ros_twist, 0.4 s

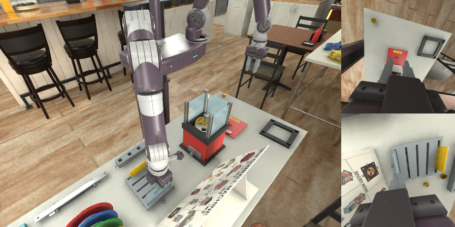R 421 -419 112, -5 0 -100, -100 1 5, 2. L 354 312 321, 0 0 -100, 100 5 0, 30. Base. Camera 721 -618 772, -57 51 -64, 68 73 -2

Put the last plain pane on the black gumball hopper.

right_twist: {linear: {x: 0.004, y: 0.000, z: 0.032}, angular: {x: 0.01, y: 0.00, z: 0.02}}
right_gripper: {position: 0.000}
left_twist: {linear: {x: 0.000, y: 0.000, z: 0.000}, angular: {x: 0.00, y: 0.00, z: 0.00}}
left_gripper: {position: 0.030}
cmd_vel: {linear: {x: 0.000, y: 0.000}, angular: {z: 0.000}}
